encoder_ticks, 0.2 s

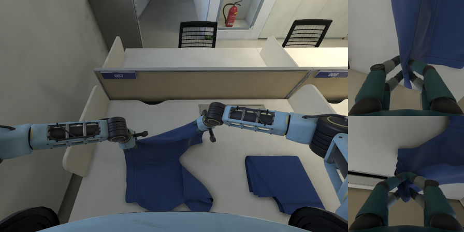R joints 63 40 -97 96 50 -58 -35, 496 -138 932, 30 7 -95, -24 97 0, 0, tips 19 -2 131, 19 6 132, -19 8 130, -19 -9 130. L joints 64 53 -102 113 47 -66 85, 408 202 931, 20 4 -98, -96 -20 -21, 0, tips 19 -1 129, 19 -14 134, -19 -8 133, -19 8 133. Torso joints 878. Base. Head 0 55. Camera 126 0 1567, 57 0 -82, 0 -100 0
2768,2502,948,3142,2615,1385,1655,0,19,-2,131,19,6,132,-19,8,130,-19,-9,130,2772,2651,886,3339,2583,1299,3017,0,19,-1,129,19,-14,134,-19,-8,133,-19,8,133,878,0,0,2048,2048,2675

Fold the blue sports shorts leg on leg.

2785,2513,953,3167,2628,1366,1655,0,19,27,110,19,-36,95,-19,-28,100,-19,28,102,2789,2666,896,3364,2602,1278,3012,0,19,-26,111,19,35,95,-19,35,96,-19,-35,96,863,0,0,2048,2048,2674
